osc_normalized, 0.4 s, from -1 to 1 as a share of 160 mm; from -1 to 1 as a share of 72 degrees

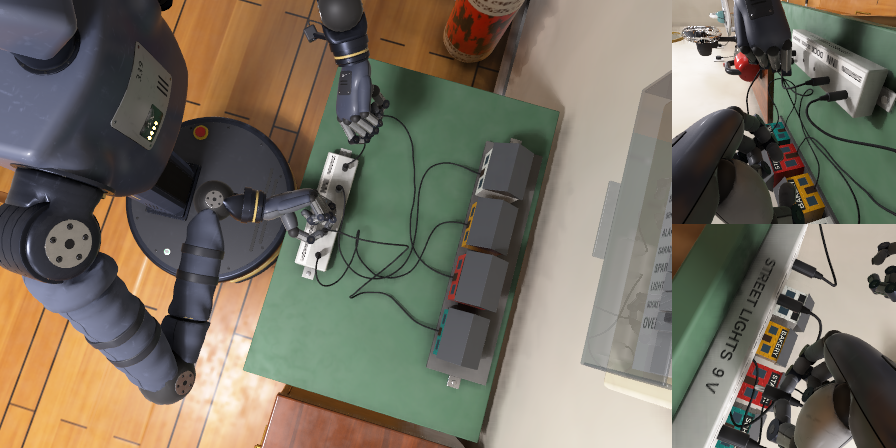R 415 -97 73, 82 -48 -32, 52 85 4, 1, tips 18 35 106, 19 56 108, 7 45 63, -10 43 56, -22 42 51. L 461 108 132, 72 -17 -67, 23 97 0, 12, tips 17 -28 107, 17 -66 108, 7 -43 74, -10 -40 66, -22 -39 59. Base. Camera 456 -214 1062, -3 14 -99, 97 23 0

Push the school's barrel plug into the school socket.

[0.002, 0.002, -0.065, 0.000, 0.000, 0.000, 1.00, 0.000, 0.000, 0.000, 0.000, 0.000, 0.000, 0.000, 0.000, 0.000, 0.000, 0.000, 0.000, 0.000, 0.000, 0.000, 0.000, 0.000, 0.000, 0.000, 0.000, 0.000, 0.75, 0.000, 0.000, 0.000, 0.000, 0.000, 0.000, 0.000, 0.000, 0.000, 0.000, 0.000, 0.000, 0.000, 0.000, 0.000, 0.000, 0.000, 0.000]
